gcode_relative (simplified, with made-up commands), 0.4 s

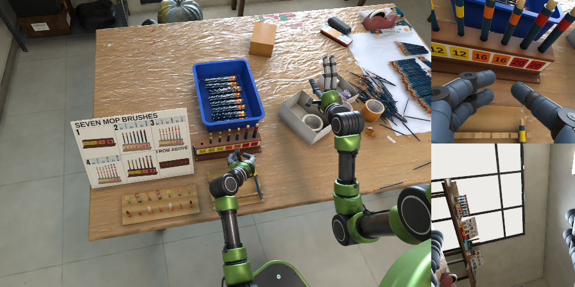R 598 -462 1160, 88 -41 26, -23 11 97, 126, tips 0 -75 146, 12 74 147, -12 74 147. L 588 -136 883, 63 -47 -62, -45 -87 20, 17, tips 0 17 145, 12 -17 147, -12 -17 147. Base. Camera 195 296 1912, 41 -32 -85, -57 -82 3

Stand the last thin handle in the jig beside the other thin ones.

T2 G91 G1 X-24.0 Y-1.5 Z-14.3 A1.6 B15.9 C-4.1 S17.1
